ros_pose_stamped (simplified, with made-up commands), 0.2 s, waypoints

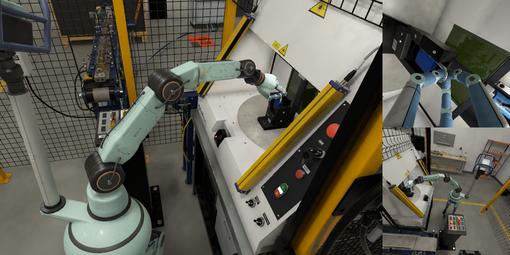R 487 -631 308, 33 -75 -57, 23 -52 82, 4, tips 0 -12 147, 8 5 146, -8 5 146. Base. Camera -564 -414 929, 75 14 -64, 20 -98 2
pose: {position: {x: 0.4871, y: -0.6305, z: 0.3082}, orientation: {x: 0.867, y: 0.181, z: 0.097, w: 0.454}}
gripper: {position: 0.0040}
thumb: {thumb_x: 0.0000, thumb_y: -0.0116, thumb_z: 0.1469}
index: {index_x: 0.0077, index_y: 0.0048, index_z: 0.1462}
middle: {middle_x: -0.0079, middle_y: 0.0048, middle_z: 0.1458}
base: {forward: 0.0000, left: 0.0000, turn_left: 0.000}

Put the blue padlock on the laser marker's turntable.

pose: {position: {x: 0.4932, y: -0.6458, z: 0.3074}, orientation: {x: 0.864, y: 0.180, z: 0.099, w: 0.460}}
gripper: {position: 0.0022}
thumb: {thumb_x: 0.0000, thumb_y: -0.0092, thumb_z: 0.1464}
index: {index_x: 0.0074, index_y: 0.0046, index_z: 0.1460}
middle: {middle_x: -0.0075, middle_y: 0.0046, middle_z: 0.1456}
base: {forward: 0.0001, left: -0.0001, turn_left: 0.000}
